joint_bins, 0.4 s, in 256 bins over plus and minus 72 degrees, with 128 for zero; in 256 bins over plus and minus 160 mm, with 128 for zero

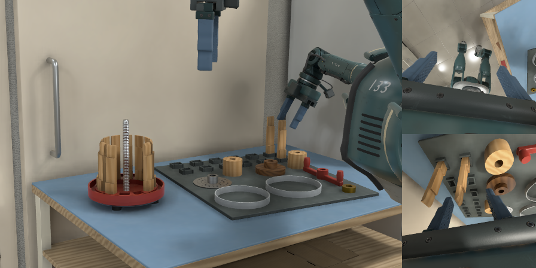R joints 114 103 -98 42 -80 89 85, 219 -786 140, 43 10 -90, -53 83 -16, 60. L joints 150 25 -119 87 -38 97 -129, 397 125 415, 0 0 -100, 0 -100 0, 110. Torso joints 397. Base. Camera 326 1071 508, 8 -97 -22, -100 -9 2

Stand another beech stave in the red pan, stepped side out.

134 128 120 129 129 125 128 38 128 128 128 128 128 128 128 255 128 128 128 128
